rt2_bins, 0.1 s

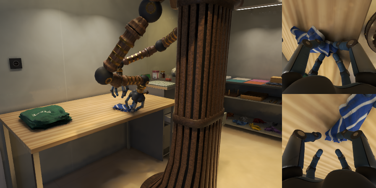R 700 -45 904, 0 0 -100, 22 97 0, 76, tips 0 -48 179, 48 0 179, 0 48 179, -48 0 179. L 487 1 834, 47 0 -88, -63 -71 -33, 46, tips 0 32 179, 32 0 179, 0 -33 179, -33 0 179. Base. Camera -670 1101 1319, 68 -70 -22, -72 -69 0

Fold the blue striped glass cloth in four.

0 129 126 129 128 128 131 156 128 128 128 128 128 128 128 128 128 128 128 128 127 128 129 128 129 128 195 128 128 128 128 128 128 128 128 128 128 128 128 128 128 128
